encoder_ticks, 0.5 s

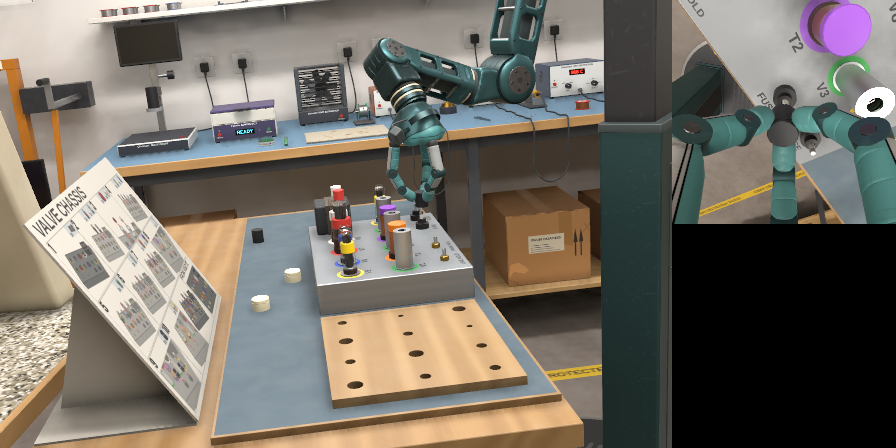R joints -60 9 103 43 -112 97, 185 324 126, 0 0 -100, 94 -34 0, 17, tips 0 -17 151, 14 8 152, -15 9 152. Torso joints 831. Base. Camera -509 1491 452, 59 -77 -26, -81 -58 -10
1362,2150,3216,2539,770,3152,17,0,-17,151,14,8,152,-15,9,152,831,0,0,2048

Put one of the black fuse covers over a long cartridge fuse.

1362,2146,3174,2527,803,3119,2,0,-7,146,-1,0,144,0,-1,143,831,0,0,2048
